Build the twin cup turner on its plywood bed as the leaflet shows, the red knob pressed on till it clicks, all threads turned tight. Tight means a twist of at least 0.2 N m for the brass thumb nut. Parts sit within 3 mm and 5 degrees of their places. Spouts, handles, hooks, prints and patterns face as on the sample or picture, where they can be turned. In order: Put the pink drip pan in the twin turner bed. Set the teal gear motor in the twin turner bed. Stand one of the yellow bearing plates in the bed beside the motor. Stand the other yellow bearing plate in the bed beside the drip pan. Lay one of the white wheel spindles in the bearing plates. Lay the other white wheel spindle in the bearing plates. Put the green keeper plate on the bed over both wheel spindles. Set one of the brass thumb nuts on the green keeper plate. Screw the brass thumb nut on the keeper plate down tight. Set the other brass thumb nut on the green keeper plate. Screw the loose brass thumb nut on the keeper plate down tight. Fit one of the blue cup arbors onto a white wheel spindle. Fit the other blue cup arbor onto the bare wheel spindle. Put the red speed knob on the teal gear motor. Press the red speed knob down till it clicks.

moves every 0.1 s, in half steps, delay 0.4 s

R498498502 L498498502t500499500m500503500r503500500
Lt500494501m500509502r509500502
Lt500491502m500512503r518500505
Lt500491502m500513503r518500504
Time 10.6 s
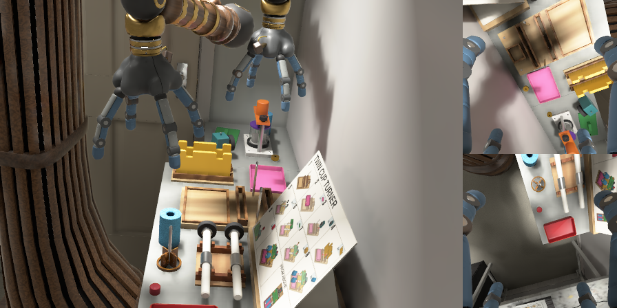C526 R466614493508600498551494414195t500390679i609500679m500609679r391500679e504571584 L533618594503600495407501463195t500610679i610500679m500390679r390500679e532537701

Lt500491502m500511502r518500504
Lt500492501m500508501r518500502
Lt500493501m500507500r518500502
Lt500493500m500506500r518500501
Lt500493500m500506500r518500500
Lt500493499m500506499r518500499
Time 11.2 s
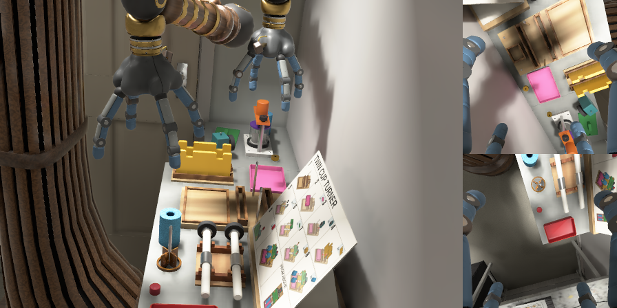C526 R467613493508600498551494414195t500390679i609500679m500609679r391500679e504571585 L534618594502600495407500463173t500599681i610500679m500405682r411500683e532537701

Lt500493499m500505499r518500498
Lt500492499m500505499r518500497
Lt500492499m500506499r517500496
Lt500491498m500506499r517500496
Lm500505498r517500494
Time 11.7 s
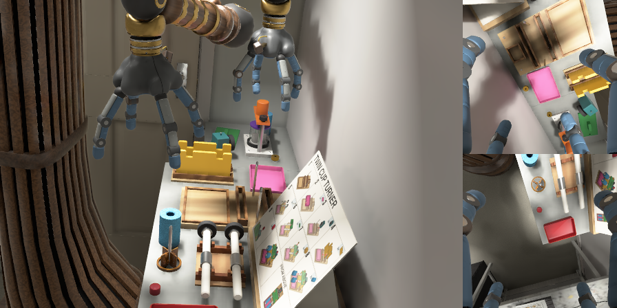C526 R467613493508600498551494414195t500390679i609500679m500609679r391500679e504571585 L534618594502600495407500463151t500586682i610500679m500415682r438500685e532537701

L496498500m500505498r516500494
L494498502r516500493
Lr515500492
Lr515500492
Lr514500491
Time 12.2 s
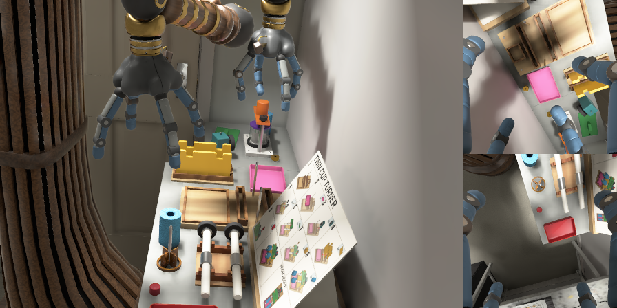C526 R467613493508600498551494414195t500390679i609500679m500609679r391500679e504571585 L534618594502600495407500463129t500573679i610500679m500424680r465500679e532537701

Lr514500490
Rt500499499m500498500r502500500 Lr513500490
Rt500517505m500482505r518500505 Lr513500489
Rt500528508m500482505r518500505 Lr512500489
Rt500528507m500482504r518500504 Lr511500488
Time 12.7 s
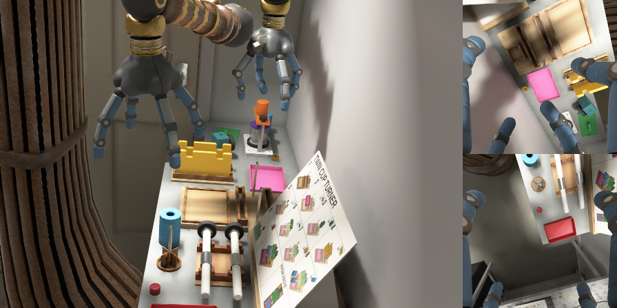C526 R467613493508600498551494414195t500390679i609500679m500609679r391500679e504571585 L533617594502600495407500463125t500573679i610500679m500428679r490500666e532537701

Rt500529504m500482503r518500503 Lr510500488
Rt500529502m500482502r518500502 Lr510500487
Rt500529500m500482502r518500502 Lr509500487
Rt500528497m500482500r518500500 Lr508500487
Rt500527495m500482500r518500500 Lr507500486
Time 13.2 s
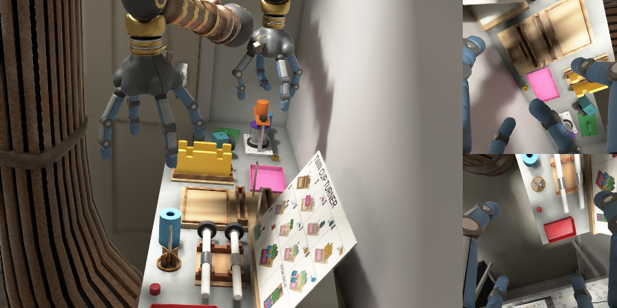C526 R467613493508600498551494414157t500415686i609500679m500592684r408500684e504571585 L533617594502600495407500463125t500573679i610500679m500428679r507500651e532537701

Rt500521494m500482499r518500499 Lr507500486
Rt500515494m500482498r518500498 Lr506500486
Rm500482497r518500497 Lr503500489
Rt500503498m500484497r517500496 Lr501500492
Rm500486497r517500495 Lr500500495
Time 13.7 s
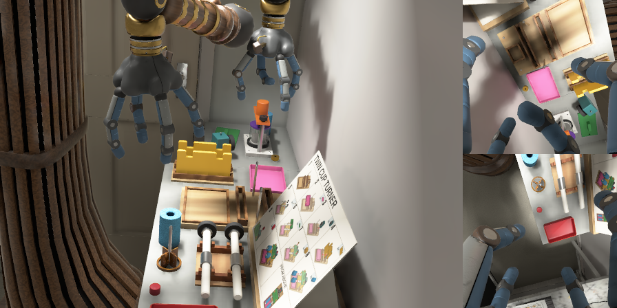C526 R467613493508600498551494414084t500461685i609500679m500564686r436500686e504571585 L533617594502600495407500463125t500573679i610500679m500428679r521500631e532537701

Rm500487498r517500495
R496498502m500487497r516500494
R494498502m500489498r516500493
Rm500493498r516500492
Rm500497499r515500491
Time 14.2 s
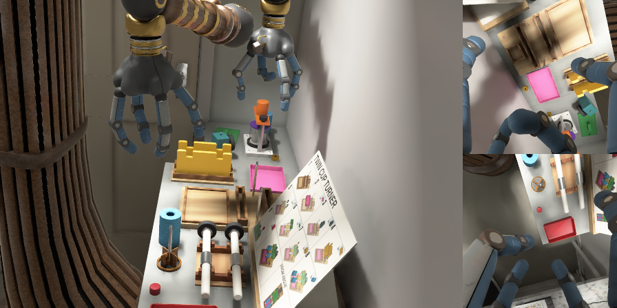C526 R467613493508600498551494414044t500475679i609500679m500539682r462500681e504571585 L533617594502600495407500463125t500573679i610500679m500428679r526500615e532537701

Rr514500491
Rr514500490
Rr513500490 B498498501
Rr513500489 B492492504
Rr512500488 B484484507
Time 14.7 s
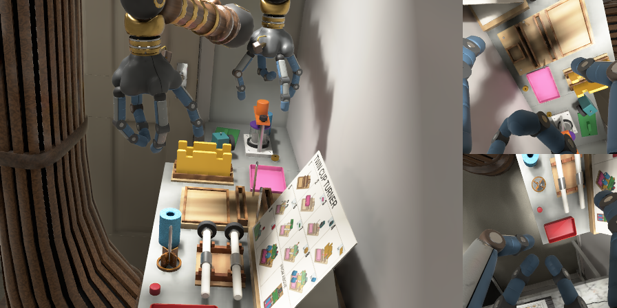C526 R466613494508600498551494414030t500475679i609500679m500525679r487500671e504571584 L533617594502600495407500463125t500573679i610500679m500428679r526500614e532537701

Rr511500488 B475476511
Rr511500488 B468470514
Rr510500487 B463464516
Rr509500487 B459460518
Rr508500486 B456457520
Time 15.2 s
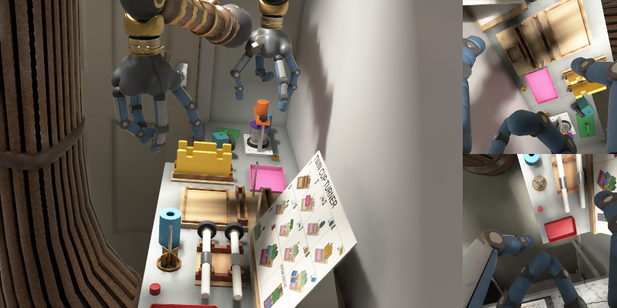C526 R465613493507600498552494415030t500475679i609500679m500525679r507500655e500571583 L531618594502600495407500462125t500573679i610500679m500428679r526500614e527537700

Rr508500486 B455455521
Rr505500488 B455454521
Rr503500491 B456456521
Rr501500493 B458459519
Rr500500494 B462462517
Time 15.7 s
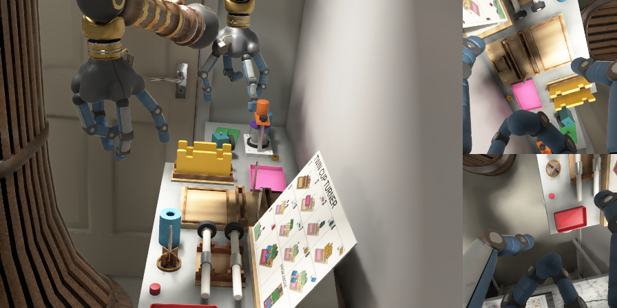C526 R448613480508600499557494418030t500475679i609500679m500525679r522500635e479571573 L508617585503600495410501456125t500573679i610500679m500428679r526500614e499537692

Rr499500494 B467467515
Rr499500495 B473474512
Rr499500495 B480481509
B488489506
hold
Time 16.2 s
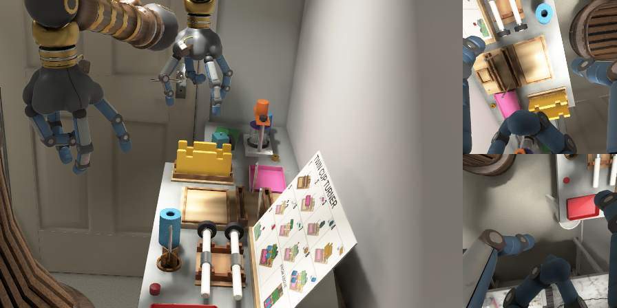C526 R432613462508600499564494423030t500475679i609500679m500525679r527500619e453571557 L482617572503600496414501449125t500573679i610500679m500428679r526500614e462537677

hold
hold
hold
hold
hold
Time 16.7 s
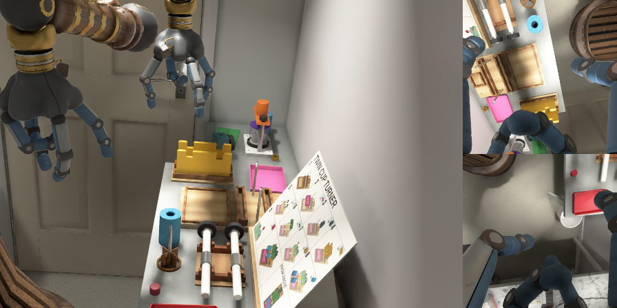C526 R427613458508600500566495425030t500475679i609500679m500525679r526500613e448571555 L475617569503600496415501447125t500573679i610500679m500428679r526500614e454537674

hold
hold
hold
hold
hold
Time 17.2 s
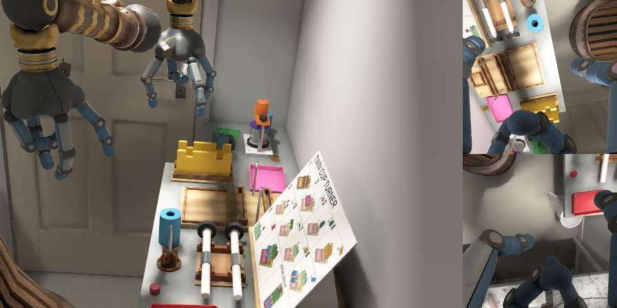C526 R428613458508600499566494425030t500475679i609500679m500525679r526500613e448571554 L475617569503600496415500447125t500573679i610500679m500428679r526500614e455537674

R496504501 L496504501
R496514499e499516504 L496512499e500518498
R496524499e500526502 L496522499e500530498
R498532500e499534504 L498532502e500536498
R498538502e497538506 L500540502e500540498
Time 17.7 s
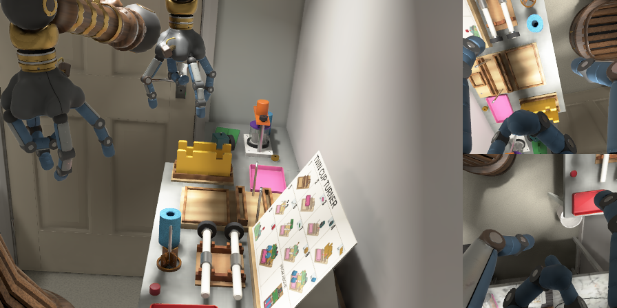C526 R428613458508600499566495425030t500475679i609500679m500525679r526500613e448571554 L475618569503600496415500447125t500573679i610500679m500428679r526500614e455537674

R498548502e495546507 L498550502e500548498
R498546502e497544506 L496546501e500546498
R498542502e499542504 L496542499e500544498
R496542499e497544504 L498542500e500546498
R496538499e497540504 L498538502e500544498
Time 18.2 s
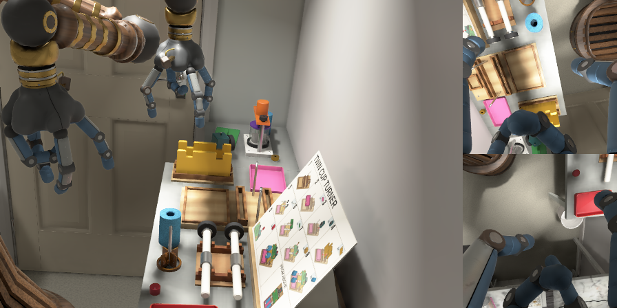C526 R428621458508600500566495425030t500475679i609500679m500525679r526500613e448579554 L475625569503600496415500447125t500573679i610500679m500428679r526500614e454545674

R498534500e499536504 L498534502e500540500
R498532502e499536504 L498534502e500538498
R498534502e499536504 L498534502e500538498
R498538502e499538504 L498536500e500540498
R498542500e499542504 L496540499e500544498
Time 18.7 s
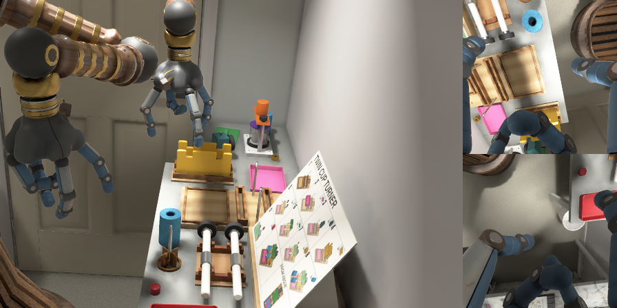C526 R427634458508600500566495425030t500475679i609500679m500525679r526500613e447591555 L475638569503600496415500447125t500573679i610500679m500428679r526500614e454557674

R498542500e497542504 L496542501e500546498
R498536500e497538504 L498538502e500542498
R498530502e499534504 L498532502e500536498
R498532502e499536504 L498534500e500538498
R498538502e499538504 L498536500e500542498
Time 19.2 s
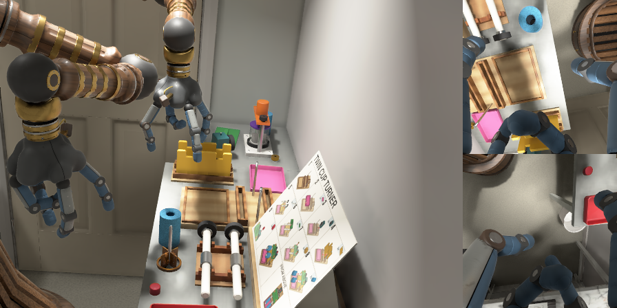C526 R428645458508600500566494425030t500475679i609500679m500525679r526500613e447602555 L475649569503600496415500447125t500573679i610500679m500428679r526500614e455568674

R498542500e499540504 L498540502e500544498
R498538500e500540502 L498538502e500542500
R498538502e499542504 L498538500e500542498
R496540501e497542504 L498540500e500546498
R496538499e500540502 L498538502e500542498
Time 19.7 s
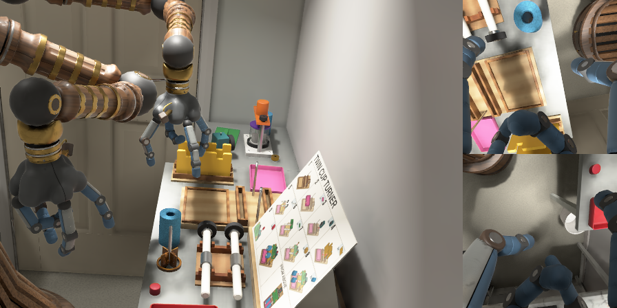C526 R428655458508600499566494425030t500475679i609500679m500525679r526500613e447612555 L475659569503600496415500447125t500573679i610500679m500428679r526500614e454578674

R498534500e502538502 L498534502e500540500
R498528502e502536500 L496528501e500538500
R498518502e502526502 L498518500e500528498
R498510500 L498508500
R498502500
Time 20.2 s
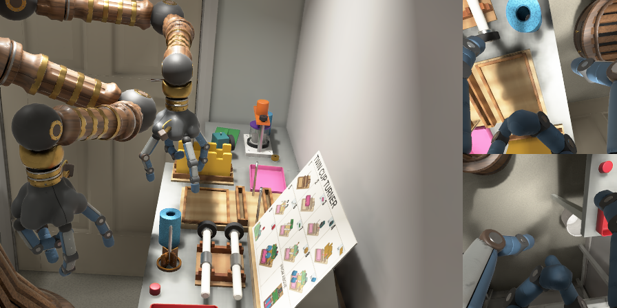C526 R427667458508600499566494425030t500475679i609500679m500525679r526500613e448624554 L475671569503600496415500447125t500573679i610500679m500428679r526500614e454590674

hold
hold
hold
R512496498502492500500e512474504 L514490514498504500500
R532490493502484500500e522444501 L531478531496508499500
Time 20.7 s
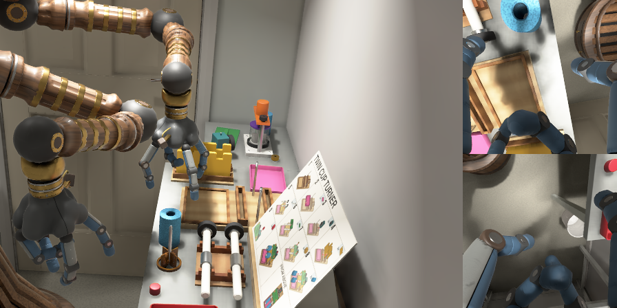C526 R428671458508600499566494425030t500475679i609500679m500525679r526500613e448629554 L475675569503600496415500447125t500573679i610500679m500428679r526500614e455595674

R548484489504478499500e531420497 L549472546494510499500
R558482489504474499500e532402493 L560474558492514497500
R567478486506470499500e531396495 L569476566492516497500
R573476485506468499500e525402486 L574480569490518496500
R574476483504466499500e515434480 L576486571490518498500
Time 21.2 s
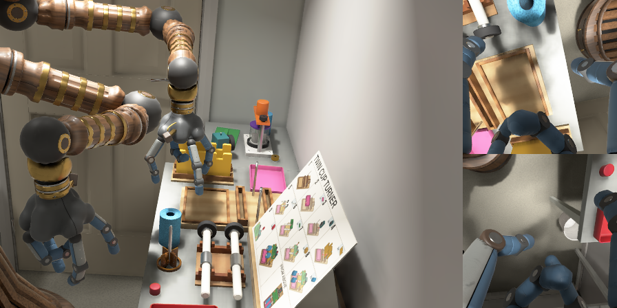C526 R433670457508600502572496430030t500475679i609500679m500525679r526500613e451623554 L480672573503600494413500451125t500573679i610500679m500428679r526500614e453594678

R574478483504466499500e512444478 L576492571492518499500
R574478483506466499500e512440474 L576496571492518497500
R573478485506466499500e511452471 L576496571491518494500
R574478483506468499500e509474471 L576500571490516496500
R574476483506468499500e508488465 L578502569492516497500
